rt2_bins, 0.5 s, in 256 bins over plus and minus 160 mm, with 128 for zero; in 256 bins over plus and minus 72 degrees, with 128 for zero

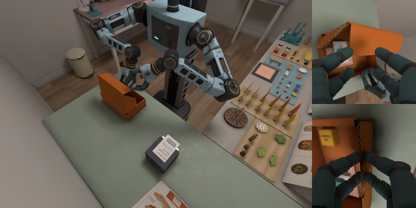R 402 -49 63, 37 0 -93, -93 1 -37, 0, tips 19 -8 130, 19 6 130, -19 6 129, -19 -7 131. L 455 96 233, 51 -58 -63, -11 -78 62, 31, tips 19 24 131, 19 -24 131, -19 -24 131, -19 24 130. Base. Camera 757 514 752, -44 -39 -81, -67 74 0

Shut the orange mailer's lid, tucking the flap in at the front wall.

0 128 128 128 128 128 128 255 128 128 128 128 128 128 128 129 129 128 128 128 134 134 116 79 127 141 186 128 131 129 128 123 130 128 123 130 128 133 130 128 128 128
